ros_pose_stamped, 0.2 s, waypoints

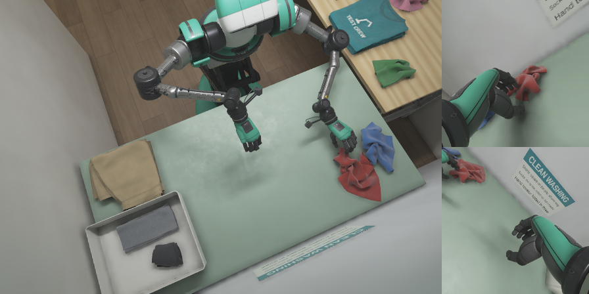R 573 -148 201, 5 2 -100, 98 20 5, 40, tips 15 19 124, 21 74 125, 4 74 125, -13 75 122, -28 77 109. L 731 254 36, 58 14 -80, -78 -21 -60, 45, tips 15 -17 124, 21 -77 125, 4 -77 125, -13 -77 122, -28 -79 110. Base. Camera 842 -367 1206, -27 9 -96, 38 92 -2
right_pose: {position: {x: 0.5727, y: -0.1483, z: 0.2006}, orientation: {x: 0.632, y: 0.774, z: 0.021, w: 0.013}}
right_gripper: {position: 0.0398}
right_thumb: {thumb_x: 0.0149, thumb_y: 0.0193, thumb_z: 0.1244}
right_index: {index_x: 0.0213, index_y: 0.0740, index_z: 0.1253}
right_middle: {middle_x: 0.0041, middle_y: 0.0742, middle_z: 0.1253}
right_ring: {ring_x: -0.0127, ring_y: 0.0748, ring_z: 0.1216}
right_little: {little_x: -0.0279, little_y: 0.0770, little_z: 0.1092}
left_pose: {position: {x: 0.7307, y: 0.2535, z: 0.0362}, orientation: {x: -0.752, y: 0.580, z: -0.197, w: 0.244}}
left_gripper: {position: 0.0447}
left_thumb: {thumb_x: 0.0146, thumb_y: -0.0170, thumb_z: 0.1244}
left_index: {index_x: 0.0211, index_y: -0.0765, index_z: 0.1252}
left_middle: {middle_x: 0.0041, middle_y: -0.0769, middle_z: 0.1253}
left_ring: {ring_x: -0.0126, ring_y: -0.0771, ring_z: 0.1218}
left_little: {little_x: -0.0280, little_y: -0.0794, little_z: 0.1095}
base: {forward: 0.0000, left: 0.0000, turn_left: 0.000}

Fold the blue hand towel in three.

right_gripper: {position: 0.0396}
right_thumb: {thumb_x: 0.0151, thumb_y: 0.0196, thumb_z: 0.1244}
right_ring: {ring_x: -0.0127, ring_y: 0.0749, ring_z: 0.1216}
right_little: {little_x: -0.0279, little_y: 0.0772, little_z: 0.1091}
left_pose: {position: {x: 0.7353, y: 0.2546, z: 0.0358}, orientation: {x: -0.750, y: 0.579, z: -0.200, w: 0.249}}
left_thumb: {thumb_x: 0.0147, thumb_y: -0.0173, thumb_z: 0.1244}
left_index: {index_x: 0.0211, index_y: -0.0761, index_z: 0.1252}
left_middle: {middle_x: 0.0041, middle_y: -0.0766, middle_z: 0.1252}
left_ring: {ring_x: -0.0126, ring_y: -0.0768, ring_z: 0.1218}
left_little: {little_x: -0.0270, little_y: -0.0785, little_z: 0.1095}
base: {forward: 0.0000, left: 0.0001, turn_left: 0.000}
